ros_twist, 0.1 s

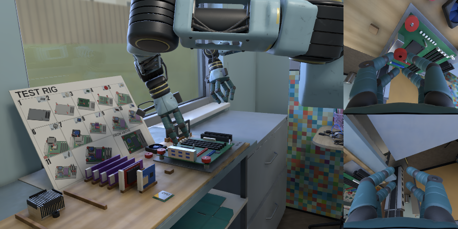R 489 -331 132, -35 14 -93, -38 -92 0, 23, tips 19 -20 131, 19 19 131, -19 19 131, -19 -19 131. L 441 110 97, -31 -20 -93, 57 -82 -1, 21, tips 19 17 130, 19 -20 131, -19 -10 129, -19 10 129. Base. Camera -5 783 342, 56 -80 -22, -82 -56 -5

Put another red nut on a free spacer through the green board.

right_twist: {linear: {x: 0.000, y: 0.000, z: 0.000}, angular: {x: 0.00, y: 0.00, z: 0.00}}
right_gripper: {position: 0.023}
right_thumb: {thumb_x: 0.000, thumb_y: 0.000, thumb_z: 0.000}
right_index: {index_x: 0.000, index_y: 0.000, index_z: 0.000}
right_middle: {middle_x: 0.000, middle_y: 0.000, middle_z: 0.000}
right_ring: {ring_x: 0.000, ring_y: 0.000, ring_z: 0.000}
left_twist: {linear: {x: -0.104, y: -0.201, z: 0.000}, angular: {x: 0.02, y: 0.01, z: 1.43}}
left_gripper: {position: 0.007}
left_thumb: {thumb_x: 0.000, thumb_y: 0.000, thumb_z: 0.000}
left_index: {index_x: 0.000, index_y: 0.000, index_z: 0.000}
left_middle: {middle_x: 0.000, middle_y: -0.010, middle_z: 0.005}
left_ring: {ring_x: 0.000, ring_y: 0.000, ring_z: 0.000}
cmd_vel: {linear: {x: 0.000, y: 0.000}, angular: {z: 0.00}}
